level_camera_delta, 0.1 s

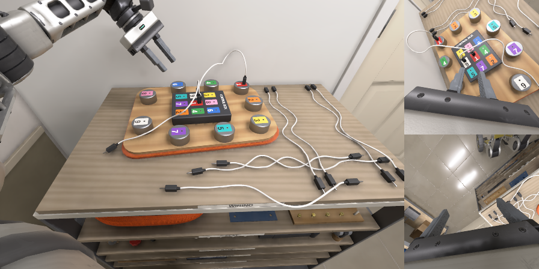R 475 130 22, 0 100 0, -90 0 44, 110. L -105 224 544, 59 80 -5, -56 37 -74, 32. Base. Head 26 43. Camera 422, 0 69 73, 100 0 0

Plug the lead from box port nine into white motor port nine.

R500500500 L484501482519534505500 B500500500
